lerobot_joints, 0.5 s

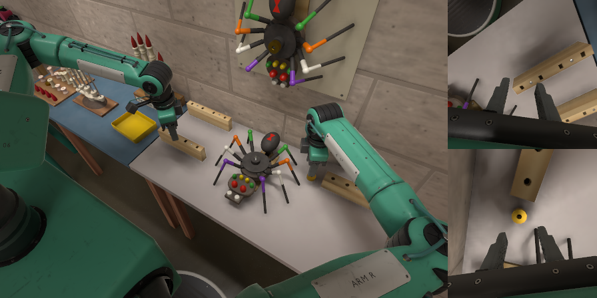R joints 78 37 -86 86 -99 85 -69, 656 -209 78, 0 1 -100, -89 -46 0, 48. L joints 107 47 -112 121 95 -77 28, 492 200 170, 1 0 -100, 68 73 1, 40. Torso joints 586. Base. Camera 103 -323 801, 50 41 -76, 56 -82 -8
{"right_j1.pos": 78.0, "right_j2.pos": 37.2, "right_j3.pos": -86.1, "right_j4.pos": 85.9, "right_j5.pos": -98.9, "right_j6.pos": 85.4, "right_j7.pos": -68.7, "right_grip.pos": 43, "left_j1.pos": 107.2, "left_j2.pos": 47.4, "left_j3.pos": -111.5, "left_j4.pos": 120.6, "left_j5.pos": 94.6, "left_j6.pos": -76.5, "left_j7.pos": 27.7, "left_grip.pos": 36, "t1.pos": 586.3, "forward.pos": 0.0, "left.pos": 0.0, "turn_left.pos": 0.0}

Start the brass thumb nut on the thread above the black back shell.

{"right_j1.pos": 76.0, "right_j2.pos": 36.6, "right_j3.pos": -88.4, "right_j4.pos": 82.6, "right_j5.pos": -100.6, "right_j6.pos": 81.6, "right_j7.pos": -73.1, "right_grip.pos": 43, "left_j1.pos": 107.1, "left_j2.pos": 47.4, "left_j3.pos": -111.6, "left_j4.pos": 120.6, "left_j5.pos": 94.5, "left_j6.pos": -76.4, "left_j7.pos": 27.8, "left_grip.pos": 36, "t1.pos": 587.5, "forward.pos": 0.0, "left.pos": 0.1, "turn_left.pos": 0.0}
